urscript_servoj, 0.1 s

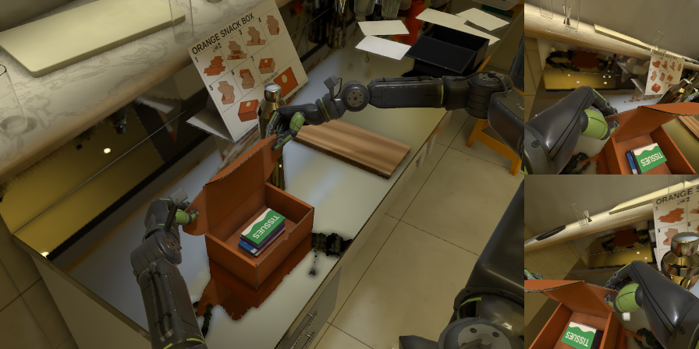R joints 77 51 -83 85 106 -24 40, 621 -140 179, 5 82 -57, 100 -4 2, 0, tips 15 39 124, 23 52 124, 4 52 125, -10 40 60, -21 40 54. L joints 78 48 -84 80 116 -27 29, 626 135 176, -1 -82 -57, -100 2 -1, 0, tips 15 -37 124, 24 -50 126, 6 -50 125, -9 -40 58, -21 -40 53. Torso joints 389. Base. Camera 74 590 911, 46 -58 -67, -79 -62 -1
servoj([1.3426, 0.8827, -1.4535, 1.4812, 1.8445, -0.4203, 0.6983]) # right
rq_move(255) # right
set_thumb([0.015, 0.039, 0.124]) # right
set_index([0.023, 0.052, 0.124]) # right
set_middle([0.004, 0.052, 0.125]) # right
set_ring([-0.010, 0.040, 0.060]) # right
set_little([-0.021, 0.040, 0.054]) # right
servoj([1.3650, 0.8392, -1.4747, 1.3978, 2.0204, -0.4747, 0.5107]) # left
rq_move(255) # left
set_thumb([0.015, -0.037, 0.124]) # left
set_index([0.024, -0.050, 0.126]) # left
set_middle([0.006, -0.050, 0.125]) # left
set_ring([-0.009, -0.040, 0.058]) # left
set_little([-0.021, -0.040, 0.053]) # left
set_torso([0.389])
set_base([0.000, 0.000, 0.0000])

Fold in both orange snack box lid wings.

servoj([1.3685, 0.8938, -1.4964, 1.5084, 1.7808, -0.3864, 0.7910]) # right
set_thumb([0.017, 0.059, 0.116]) # right
set_index([0.022, 0.045, 0.121]) # right
set_middle([0.005, 0.040, 0.119]) # right
set_ring([-0.010, 0.041, 0.057]) # right
set_little([-0.021, 0.041, 0.052]) # right
servoj([1.3814, 0.8530, -1.5105, 1.4321, 1.9764, -0.4236, 0.5742]) # left
rq_move(254) # left
set_thumb([0.017, -0.058, 0.116]) # left
set_index([0.021, -0.040, 0.122]) # left
set_middle([0.005, -0.042, 0.120]) # left
set_ring([-0.010, -0.041, 0.057]) # left
set_little([-0.021, -0.041, 0.052]) # left
set_base([0.000, 0.000, -0.0007])
